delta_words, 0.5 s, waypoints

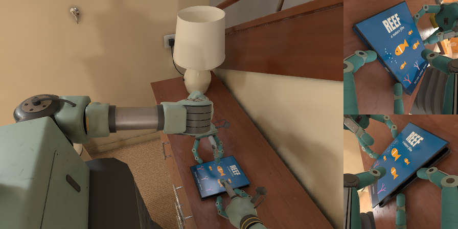R 161 680 267, -16 55 82, 38 80 -46, 62, tips 0 -37 146, 31 23 147, -35 21 146. L 130 675 394, 21 57 -79, 15 -82 -55, 87, tips 0 48 147, 43 -31 146, -42 -32 146. Camera 717, -4 72 69, 100 5 0

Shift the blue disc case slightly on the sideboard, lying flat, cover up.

R left 13 up 3 away 19 tipaway 7 ccw 5 tipright 10 close 15t500500500i502495500m507490502 L right 5 down 4 near 19 tipnear 3 ccw 1 tipright 1 close 17t500500500i494522500m504523501
